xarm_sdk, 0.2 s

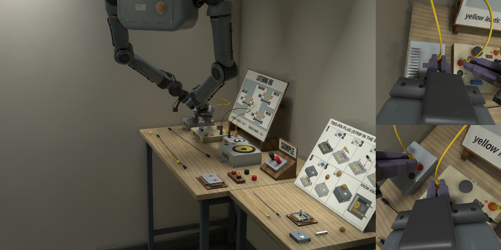R 461 -25 898, 71 7 -70, 10 -100 0, 10. L 523 43 913, 46 -53 -71, -76 -65 0, 10. Base. Camera -1812 -1038 1580, 86 43 -27, 45 -89 0
right.set_servo_cartesian([461.2, -25.2, 897.5, -179.7, -45.3, 5.4])
right.set_gripper_position(95)
left.set_servo_cartesian([523.0, 43.1, 912.7, 180.0, -44.7, -49.5])
left.set_gripper_position(95)
base.move(0.0, 0.0, 0.0)

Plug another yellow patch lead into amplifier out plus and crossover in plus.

right.set_servo_cartesian([460.7, -27.2, 891.8, -179.7, -46.7, 5.4])
right.set_gripper_position(0)
left.set_servo_cartesian([523.4, 43.4, 908.4, 180.0, -44.7, -49.5])
left.set_gripper_position(4)
base.move(-0.2, 0.1, 0.0)
